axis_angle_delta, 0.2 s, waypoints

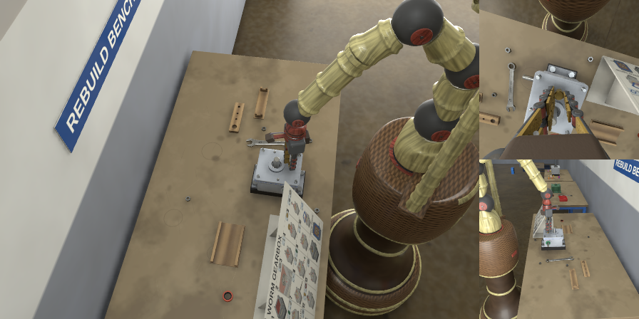R 385 220 166, 0 0 -100, -66 75 0, 20. Base. Camera 61 962 1465, 32 -43 -85, -84 -54 -4

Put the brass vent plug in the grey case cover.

position: 0.0 0.1 -0.3; rotation: 0.07 -0.49 0.87 0.5; gripper: 3.5
base: 0.0 0.0 0.0
